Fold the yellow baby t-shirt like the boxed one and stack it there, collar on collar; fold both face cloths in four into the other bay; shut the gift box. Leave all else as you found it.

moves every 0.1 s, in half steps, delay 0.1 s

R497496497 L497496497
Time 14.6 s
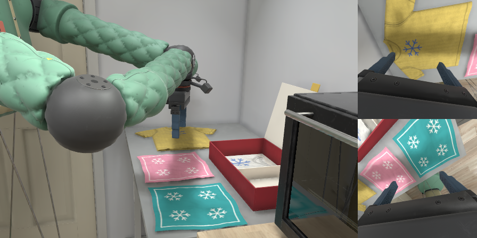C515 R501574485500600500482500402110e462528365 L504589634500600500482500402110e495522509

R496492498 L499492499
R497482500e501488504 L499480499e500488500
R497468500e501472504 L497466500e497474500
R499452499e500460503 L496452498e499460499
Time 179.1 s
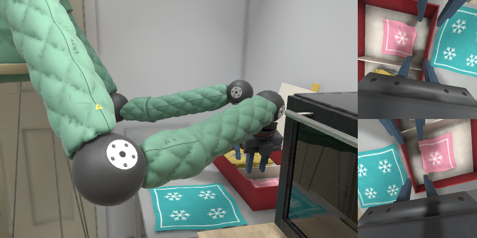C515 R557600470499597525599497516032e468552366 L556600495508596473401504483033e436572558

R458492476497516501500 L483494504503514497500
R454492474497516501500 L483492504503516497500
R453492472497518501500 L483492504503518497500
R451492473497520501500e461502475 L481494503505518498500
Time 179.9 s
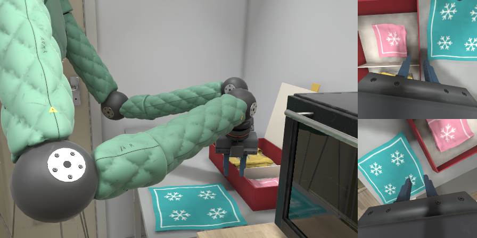C515 R538597458504598521599498488032e451550352 L549598496505597478401507508033e436571565

R447494482497522501500 L486496503503520497500
R448494485497524501500 L486496498503522497500
R449496492497524503500 L487496499505522498500
R451498497495524502500e467516501 L491496501505520498500
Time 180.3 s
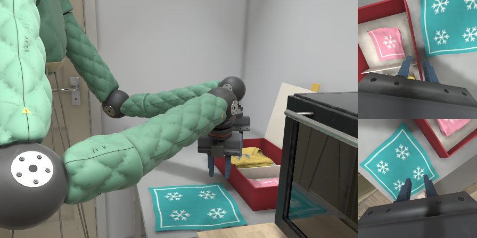C515 R527597454507598518596499471032e442550348 L546598496504598481403509524033e437570569

R454498500497524501500e467518506 L492496499505522498500
R454500502497524503500e466518508 L492496494505526498500
R450504505497526503500 L491500485505528498500
R447508508498528504500 L490502476505528498500
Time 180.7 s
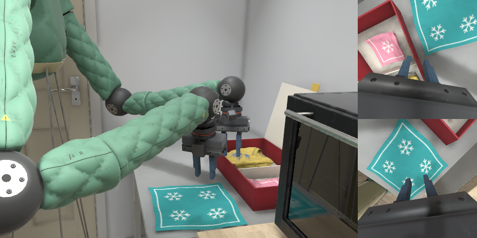C515 R517597454508599514589500454032e433554349 L545598495503599484409509541033e440568572

R445512507498530504500 L489504469505532498500
R445516507497532503500 L488504462505534498500
R444518509497532503500 L487506460506534496500
R444520509496532505500 L487508458504534495500e524490480
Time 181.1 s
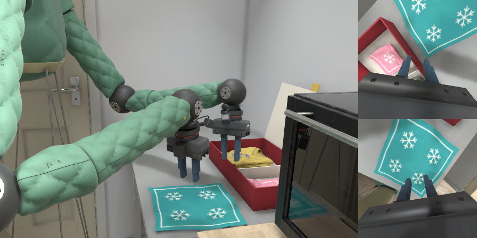C515 R506600456509599511576501435032e422559352 L543600488501599488422508562033e444565571

R449520509498534506500 L488510460505534498500
R456520507498534504500 L487510464505534498500
R460520507497534503500 L491508466506536496500
R465520507497534503500 L491510470506536496500
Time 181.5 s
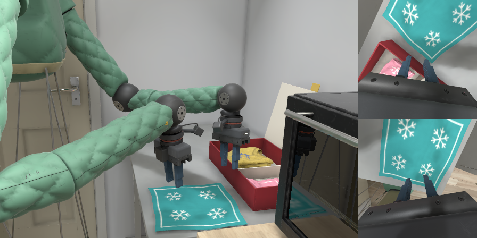C515 R496605457507599507557502418032e411564357 L541602479501600492440507580033e448563568

R471518507496530505500 L493512475505532498500
R475518507496524505500 L494516482504526500500
R480520507498520504500 L498520484503522499500
R480522507498520504500 L497526486502520501500
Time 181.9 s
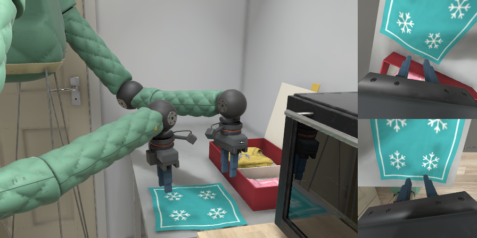C515 R491610458505600503539501408032e404568364 L540606474501600496460504591033e452560567

R482520508497520503500 L497528486502520501500
R484518508496520505500 L497528486503522499500
R487518510498518504500 L499528487503520499500
R490516509498516504500 L500524489503518499500
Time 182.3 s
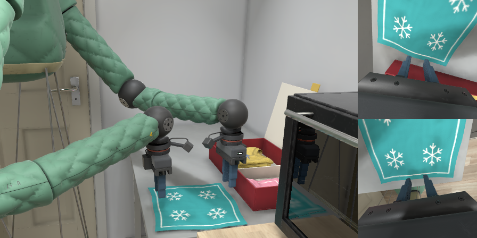C515 R488615460503600501525500403032e399572369 L540613471500600498474502597033e454559564

R491514507498514504500 L501520492502514501500
R492510503497512501500 L500516496502510501500
R495504502 L498510499502508501500
R497500503500502500500 L497502501501504498500
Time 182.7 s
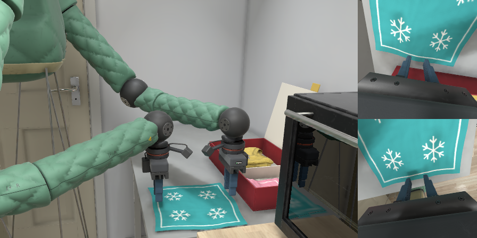C515 R486618461501600500516500401032e396574373 L540618469499600500484500599033e456558563

hold
hold
hold
R497504501 L497502501
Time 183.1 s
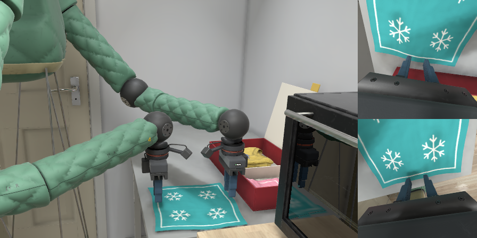C515 R486618461501600500516500401032e396574373 L541618469500600500485500599033e456558563

R497510501 L499510502
R497516501 L499516502
R500518500499502502500 L499520502
R500520500 L499520502
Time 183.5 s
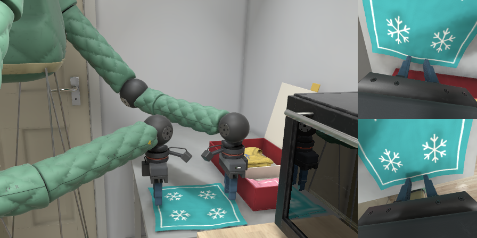C515 R486622461500600500515500401032e396574374 L541622469500600500485500599033e455558562

R499520502 L501520503
R497516501 L501516503
R497510501 L500510500
R497504501 L498504499
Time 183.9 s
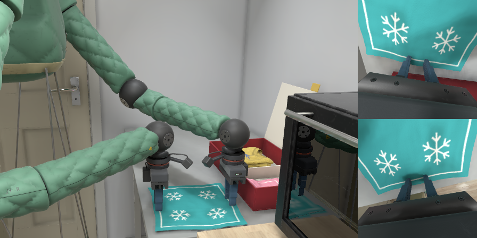C515 R486625461500600500515500401032e395574374 L541626470500600500485500599033e455558561

hold
hold
R499502502500500500497 L497500501499500502497
hold
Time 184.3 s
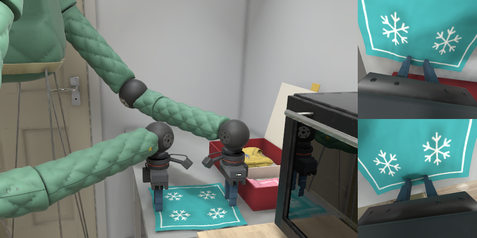C515 R486626461500600500515500401032e396574374 L541625470500600500485500599031e455558561

hold
R497500501500500500497 L497500501500500500497
hold
R497502501500500500497 L497500501500500500497
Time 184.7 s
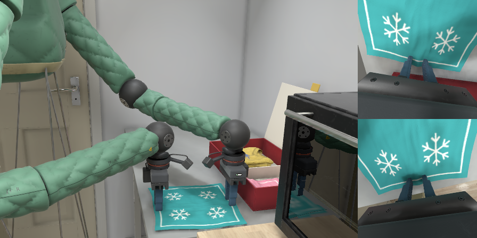C515 R487625461500600500515500401026e396574374 L541626469499600500485500599027e455558561

hold
R497500501500500500497 L497500503500500500497
hold
R497502501500500500497 L497500501500500500497
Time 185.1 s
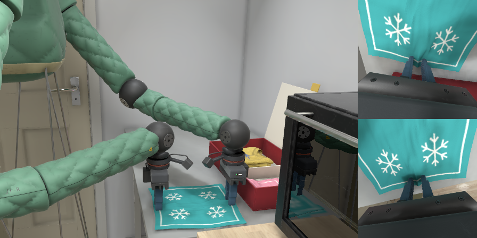C515 R487625461499600500515500401021e396574374 L541625469499600500485500599021e455558561

hold
R497500501500500500497 L497500501500500500497
hold
R497502501498500499497 L497500503500500500497
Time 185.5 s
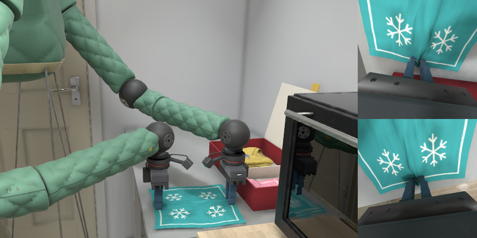C515 R487625461499600500515500401015e396574374 L541625469499600500485500599015e455558561

hold
R497500501500500500497 L497500501500500500497
hold
R498502499500500500497 L497500501500500500497
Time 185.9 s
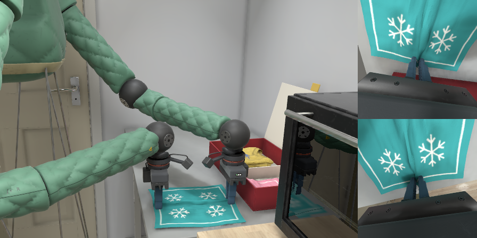C515 R487625461500600500515500401008e396574374 L541626469499600500484500599009e455558561

hold
hold
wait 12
R497500501500500500497 L497500501498500499497
hold
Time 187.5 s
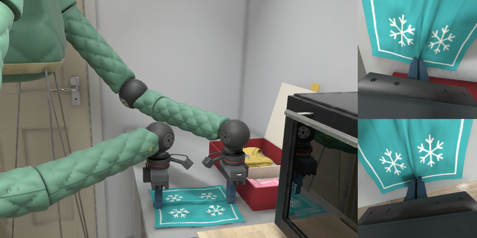C515 R487625461499600500515500401003e396574374 L541626469500600499484500599003e455558561

L497500503500500500500
R497502501498500499504 L499500502500500500504
hold
hold
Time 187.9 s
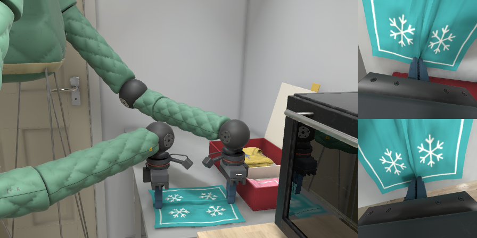C515 R487625461500600500515500401002e396574374 L541626469500600500484500599002e455558561

hold
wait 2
R496490500501500498500 L497490501
R496478498500498496500 L497478501
R496466498 L497464501498498499500e501498498
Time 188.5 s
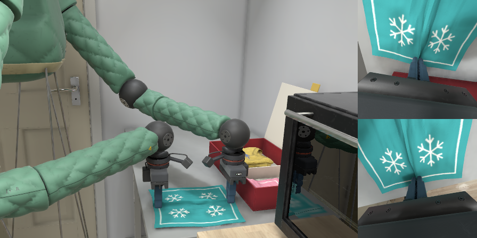C515 R486624461501600500515500401002e395574373 L541624469500600499484500599002e455558561

R496458498500498496500 L496456500
R496454498498500495500 L496452500498500499500
R496452498498500495500 L496450500496500498500
R496452498498498495500 L497452501
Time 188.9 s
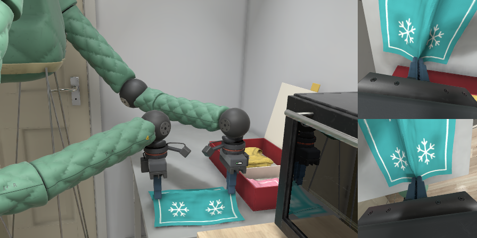C515 R486615460504600499516498401002e396573372 L541614469500600498484502599002e455558564

R497456497498498495500 L497456501498498499500
R498458495496498494500 L499458497496498500500
R499460491496498494500 L497460497496498500500
R500460489496498494500 L499458493496498498500
